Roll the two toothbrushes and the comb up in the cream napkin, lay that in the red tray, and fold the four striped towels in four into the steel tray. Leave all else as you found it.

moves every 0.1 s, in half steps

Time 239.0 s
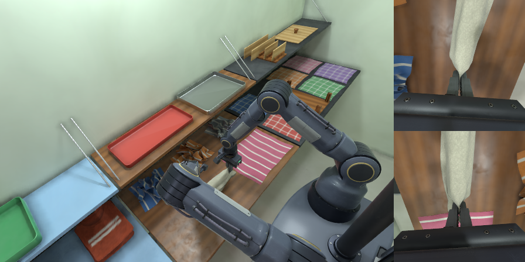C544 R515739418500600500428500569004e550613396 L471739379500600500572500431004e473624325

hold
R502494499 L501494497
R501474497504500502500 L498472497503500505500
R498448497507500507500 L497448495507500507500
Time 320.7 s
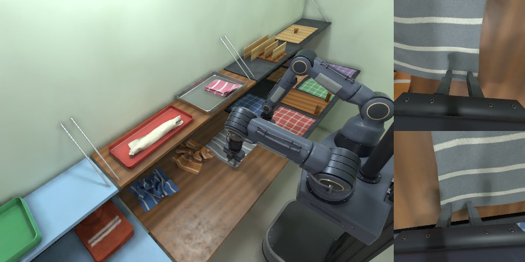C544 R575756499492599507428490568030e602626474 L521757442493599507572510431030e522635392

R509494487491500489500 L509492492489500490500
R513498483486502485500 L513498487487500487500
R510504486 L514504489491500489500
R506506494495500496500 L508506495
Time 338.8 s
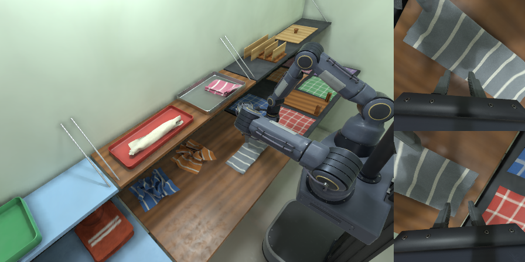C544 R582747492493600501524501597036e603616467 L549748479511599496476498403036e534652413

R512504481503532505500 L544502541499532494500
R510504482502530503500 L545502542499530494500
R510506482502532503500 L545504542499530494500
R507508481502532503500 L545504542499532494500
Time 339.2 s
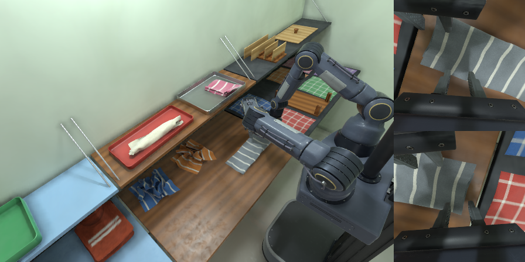C544 R584748489491599505546500589036e603615465 L559749488514599491455499411036e544659422

R507508481502530503500 L545506542499532494500
R505510482502530503500 L546506544500532496500
R504510483502530503500 L543508542500528496500
R501506487502520503500 L530504529501520497500
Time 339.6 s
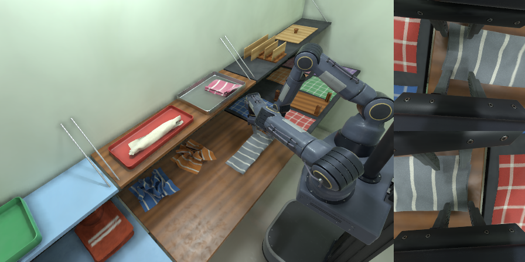C544 R585751486490599508564500577036e602616464 L568750498516598487436500423036e561668431

L513502509
hold
L498498497500498500500
hold
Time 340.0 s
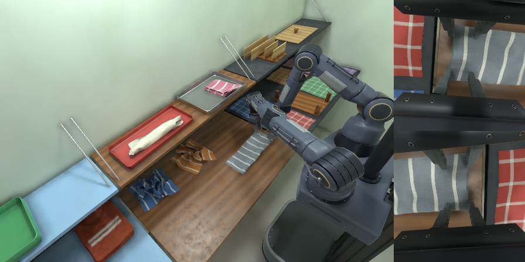C544 R585751485489599509566500575036e602616464 L569751499516598486433500425036e566670432

hold
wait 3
R501500497 L500498496
hold
L500498496
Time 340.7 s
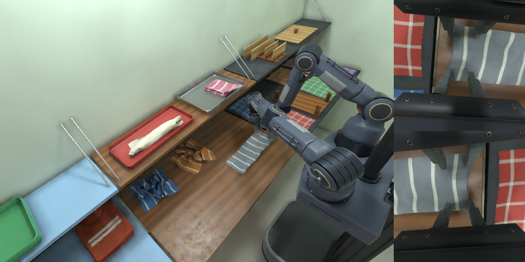C544 R585751485489599509566500575036e602617464 L569751499516598486434500425036e566670432

hold
hold
R501506494502502499500 L504506495501502502500
R502514492503504501500 L507514493501504502500
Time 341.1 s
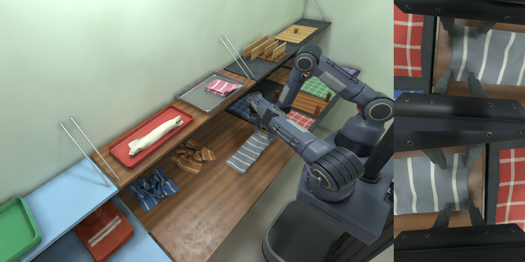C544 R585752484490599510567500574036e601617464 L569752499515598486433500426036e565670432

R502518492501506502500 L506518491501506502500
R504518495501506502500 L506516494
R502516496 L504514495503504501500
R502514496 L502514496
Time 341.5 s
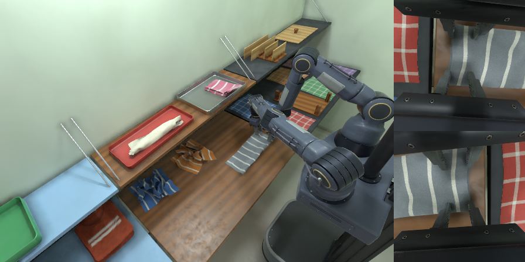C544 R585756484489599511569500572036e601620467 L570756498514598487431500428036e565671432

R501512497 L500512496
R501510497 L502510496
R501506497 L502504496
hold
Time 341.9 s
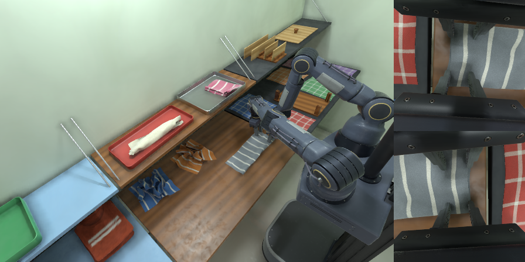C544 R585757484489599511569499572036e600622468 L570757498514598487431500428036e565672432

L501502497
hold
hold
R502506499500500500493 L501502497500500500493
hold
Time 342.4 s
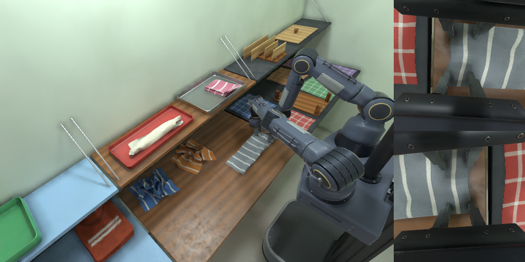C544 R585757484489599511569499572036e600622467 L570757498514598487431500428036e566673432

hold
hold
R501504497498500501493
L502502496500500500493
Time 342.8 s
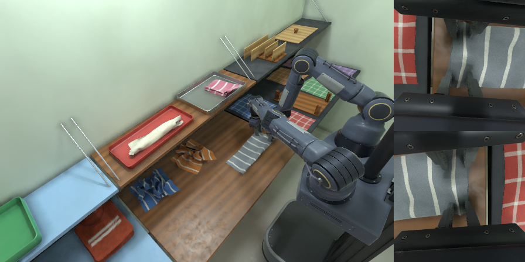C544 R585757484489599511569499572023e600622468 L570757498514598487431500428029e566673432

R501506497501500502493
L501502497500500500493
R501504497498500501493
L501502497500500500494
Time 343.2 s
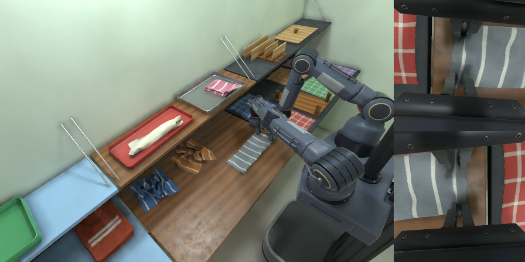C544 R585757484489599511569500572009e601622468 L570757498514598487431500428016e566673432

R501506497500500500497
R500506496500500500500 L502502496500500500497
R501504497500500500497
L502502496500500500497
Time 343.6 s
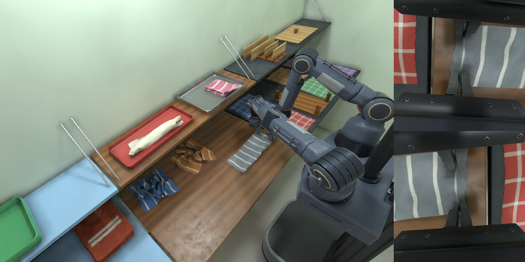C544 R585757484489599511569499572004e601622468 L570757498514598487431500428003e566673432

R501506497
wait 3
R500502496 L500498496
R500496496 L500494496
R500492496 L500490493
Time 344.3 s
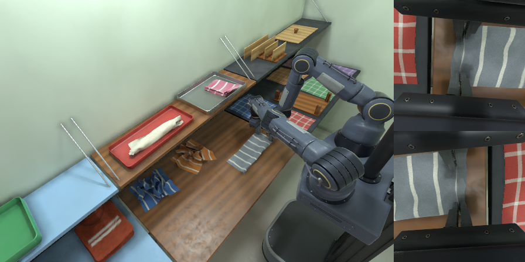C544 R585757484489599511569499572004e601621468 L570757498514598487431500428002e565672432

R500488493 L500486493
R500484493 L497484492
R497482492 L497482492
R497482492500498500500 L498480489500498500500
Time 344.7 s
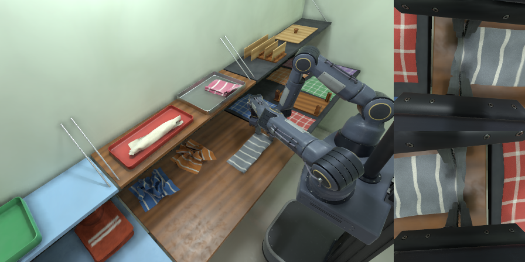C544 R585754482489599511569500572004e601619466 L570754497514598487431500428002e562669431

R498480489 L497480488500496500500
R497478488501496502500 L496478486501496502500
R497476483 L496476482
R496476482501496502500 L493474478501498502500e462478481
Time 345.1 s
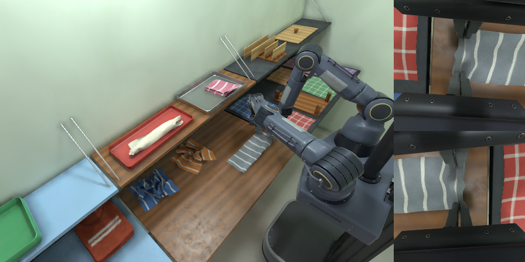C544 R584750480488599511568500574004e602615463 L569750494513598488432500426002e556663429

R494476480 L492476476500496500500e465480482
R496484486 L495482484
hold
L501498497500500500500
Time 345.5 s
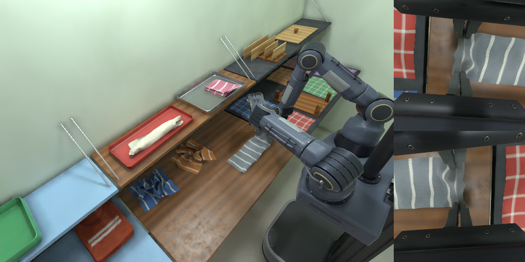C544 R583747478487599511567500574004e602612459 L568746491513598488434500425002e551660426

hold
hold
R497480480501494502500 L496478479500494500500
R494460461501488502500 L491460459500490500500
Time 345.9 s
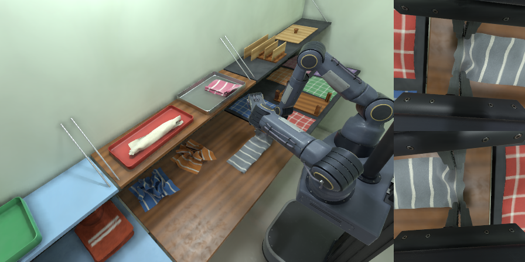C544 R583746477487599511566500575004e602611458 L568746490513598488435500424002e549658425

R493448450502486499500 L485446446502488499500
R492448453501488497500 L488448446500488500500
R489444455500488500500 L483444447500486500500
R489442460500486500500 L484442448500486500500
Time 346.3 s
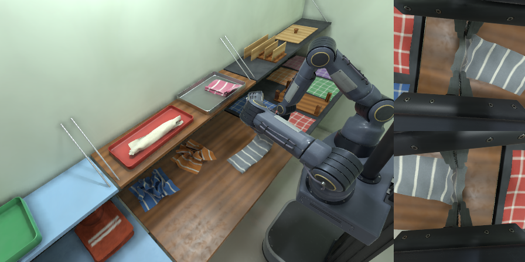C544 R581735468486598510559500581004e604602444 L564735480514599490442500419002e539645416

R490438461500480500500e520458431 L480438446499480498500
R487434461500474500500 L479434444499474498500e461448442
R486432462500472500500 L479430444500472500500
R485430465500470500500 L478428446498472501500
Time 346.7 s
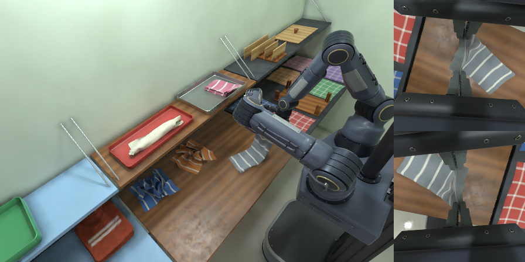C544 R578721460484598508544500590004e610593430 L560721469516599493456501410002e530633404

R486430471500470500500 L478430450497472499500
R488432477500470500500 L477432455499470498500
R487438482502474499500 L478436464502472499500
R486440485503474501500 L478438469503474501500
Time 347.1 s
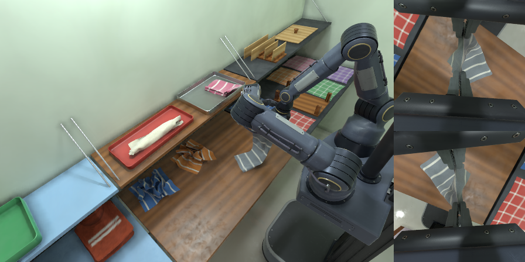C544 R575708455483598505525500597004e620586423 L554708460517598497476501403002e528621391

R484444489504476500500 L479442471503474501500
R484446493504476500500 L480446472503474501500
R482446495504474500500 L480446475503474501500
R485446498504474500500e524488492 L481446477503474498500
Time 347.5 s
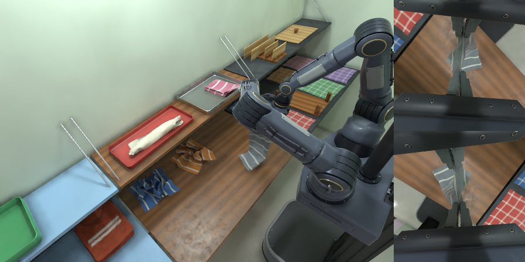C544 R571696453482598505507497600004e627582420 L550696454517599502494503400002e528612380

R486448500504476500500e520490494 L485448479503474498500
R485448502504476500500e522490501 L487448482504474500500
R486448504503476501500e521490508 L493448488503474501500
R488448507503476501500 L496448493503476501500
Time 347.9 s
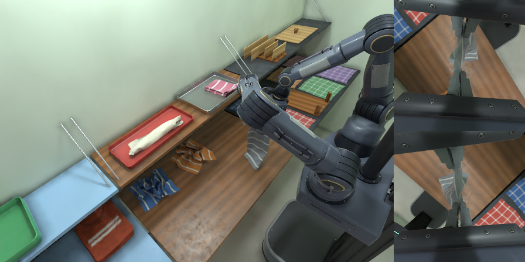C544 R568686454482598504490494599004e632580420 L547685450517598508513506401002e531604371

R491448508507476503500 L499448498506476501500e515474472
R492448510509478504500 L502446499509476504500e519472469
R491446513510480505500 L503446501510474505500e523470469
R493448516510480505500 L501446502510474505500
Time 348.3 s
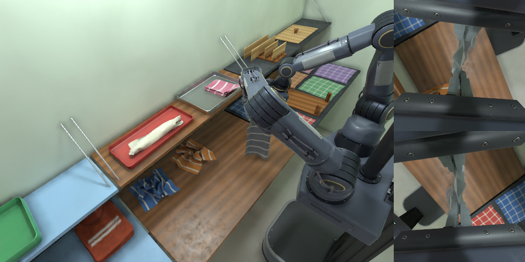C544 R565675456479598506475488596004e638577421 L546675450512598516530512405002e535598365

R494450520510478505500 L501450506510476505500
R495448522510478505500 L500448507510476505500
R494448525510480505500 L501448509510476505500
R496448524510480505500 L500446507510476505500
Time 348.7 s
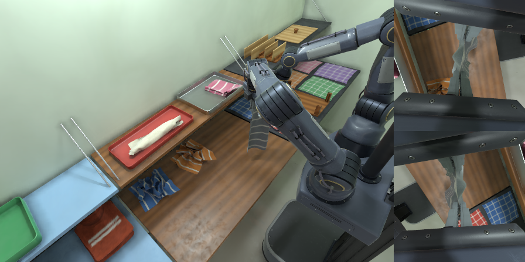C544 R564664460474596510461480590004e644576424 L546664452505597525545520413002e541592360

R494444525510480505500 L499444510510476505500
R493442526512480504500 L499442510510476505500
R491440527512480504500 L499440510509476504500
R491438527510480505500e515498509 L497438511510476505500
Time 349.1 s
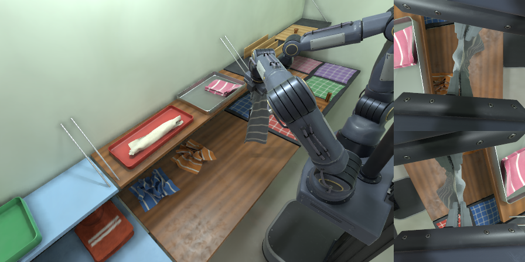C544 R562653466470594514449472582004e648575427 L545653454497595532559528424002e546588357

R492430529514486510500 L498430515515480509500
R491424531517492515500 L498424520518482514500
R492418533521494518500 L499418524521484518500
R489412540521494518500 L497412533519486519500
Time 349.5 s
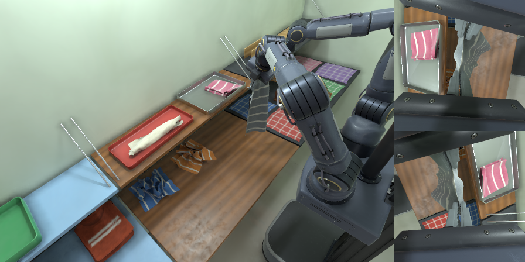C544 R560638472460589521446459574004e654574428 L544638458484590542565541436002e552584355

R488408541521494518500 L493408538519486519500
R488412541519496519500 L491412539519486519500
R485416540519496519500e513498501 L490414537522486519500
R484420538519496519500 L489418535522486519500
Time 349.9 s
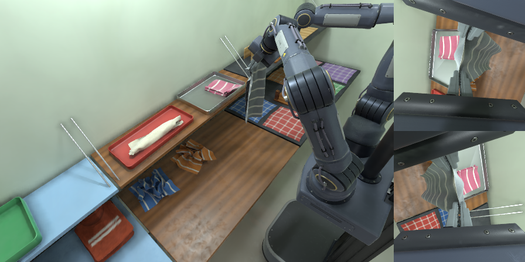C544 R557620481448580531450443565004e659573430 L542619466469580551564557449002e556582358

R480424536521498518500 L483424534519490519500
R480430536519502519500 L481432533516494518500
R477436535516504518500 L476436534516496518500
R476438536516504518500 L477438535519496519500
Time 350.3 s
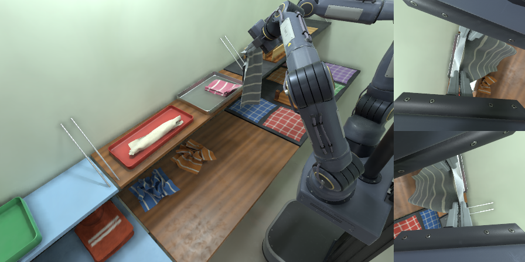C544 R553605489439568541459429557004e658573430 L538605473456568558559571461002e557582363

R475442535518504517500 L475442535518496517500e497506525
R475448532516504518500 L474448533517496515500
R484468520510504513500 L482468521512496511500
L495484508
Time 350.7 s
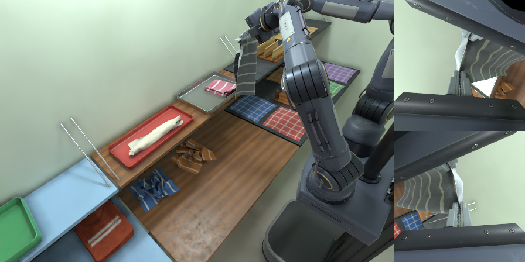C544 R547595496434557549468420550004e655574430 L533595480448557564552580471002e557583368

L502496499501500502500
R502498496
hold
hold
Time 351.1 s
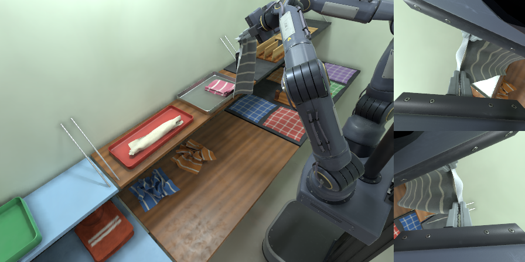C544 R547595496434556549469419550004e655574430 L533595480448556564551581471002e557583368

hold
R503498498 L504500500
R506498499
hold
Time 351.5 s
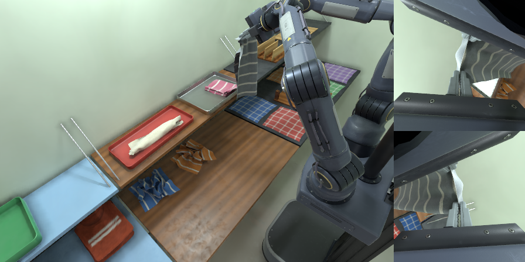C544 R548595496434556549469419550004e655574430 L533595480448557564552581471002e557583368

hold
hold
hold
hold
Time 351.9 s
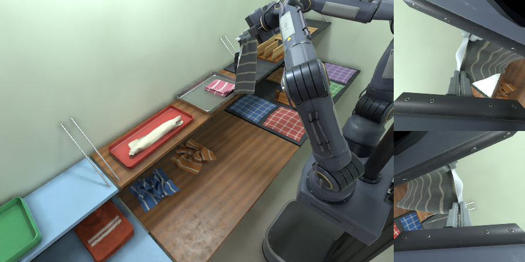C544 R548595496434556549469419550004e655574430 L533595481448557564552581471002e557583368

hold
hold
hold
hold
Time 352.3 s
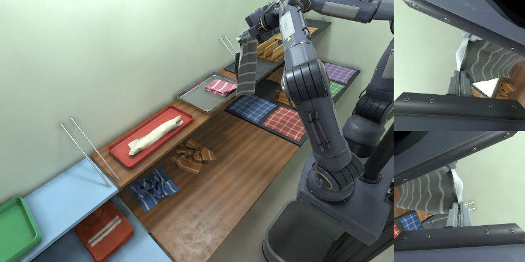C544 R548595496434556549469419550004e655574430 L533595481448557564552581471002e557583368

hold
hold
hold
hold
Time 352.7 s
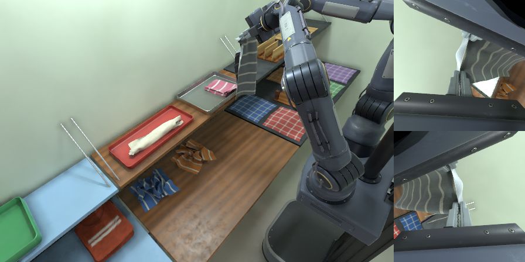C544 R548595496434556549469419550004e655574430 L533595481448557564552581471002e557583368

hold
hold
hold
hold
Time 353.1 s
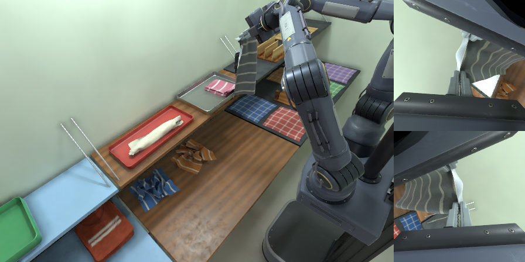C544 R548595496434556549469419550004e655574430 L533595481448557564552581471002e557583368

hold
hold
hold
hold
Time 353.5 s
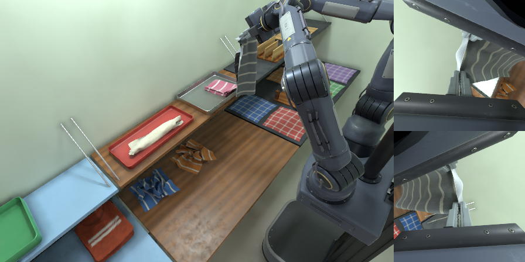C544 R548595496434556549469419550004e655574430 L533595481448557564552581471002e557583368

hold
hold
hold
hold
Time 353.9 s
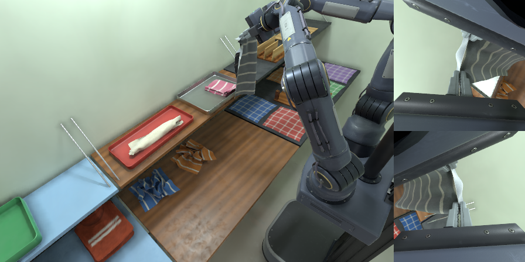C544 R548595496434556549469419550004e655574430 L533595481448557564552581471002e557583368

hold
hold
hold
hold
hold
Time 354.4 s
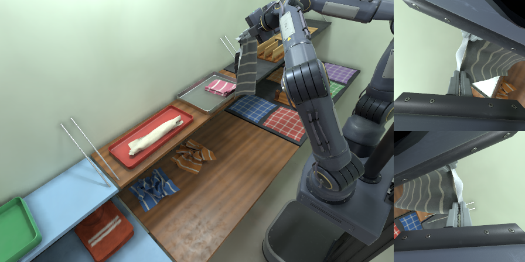C544 R548595496434556549469419550004e655574430 L533595481448557564552581471002e557583368

hold
hold
hold
hold
hold
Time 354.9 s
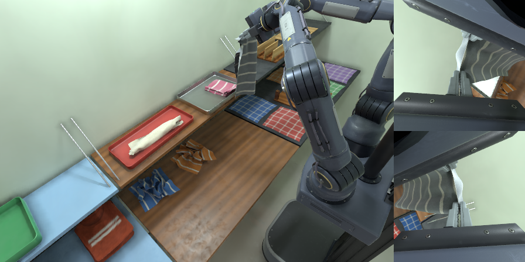C544 R548595496434556549469419550004e655574430 L533595481448557564552581471002e557583368

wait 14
R500502500 L502500499
R493514507 L494512506
R485526514 L485526514501500502500
R479532520501500502500 L479534520
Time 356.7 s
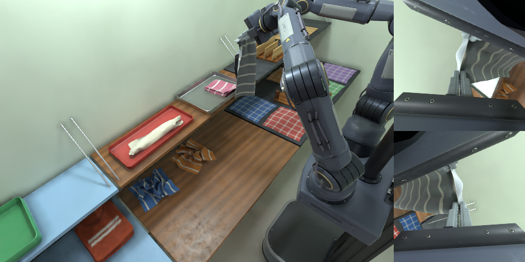C544 R546598497434556549469419550004e653574430 L532598482448556564551581471002e557583369

R478532518 L478534518
R480530517 L478530518501500502500
R481530519503500501500 L479528520
R479526520 L479526520
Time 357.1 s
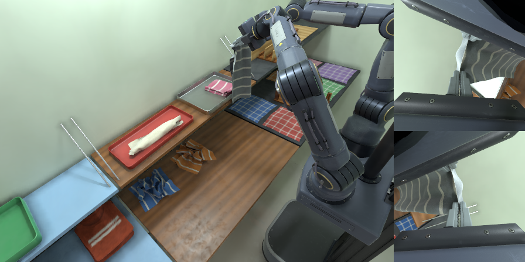C544 R541605502433556550469419549004e648575432 L527604487447556564551581471002e554585372

R478526521501500502500 L478526521
R476524522 L476524522503498501500
R477522524502500503500 L476522522504498502500
R476520522 L476520522
